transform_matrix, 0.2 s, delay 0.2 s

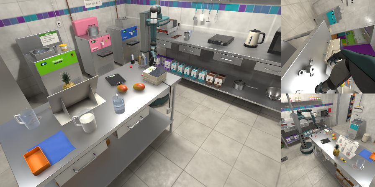R 361 -490 984, -20 -50 -84, 93 -37 0, 81, tips 15 -2 124, 21 94 125, 4 93 125. Base. Camera 1482 -1837 1823, -57 58 -59, 74 67 -5
matrix: 0.315 0.929 -0.195 0.361 0.783 -0.371 -0.499 -0.490 -0.536 0.005 -0.844 0.984; gripper: 0.081; thumb: 0.015 -0.002 0.124; index: 0.021 0.094 0.125; middle: 0.004 0.093 0.125
base: 0.000 0.000 0.000

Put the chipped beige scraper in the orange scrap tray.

matrix: 0.324 0.925 -0.200 0.354 0.780 -0.381 -0.496 -0.492 -0.535 0.005 -0.845 1.048; gripper: 0.047; thumb: 0.015 0.017 0.124; index: 0.021 0.075 0.125; middle: 0.004 0.076 0.125
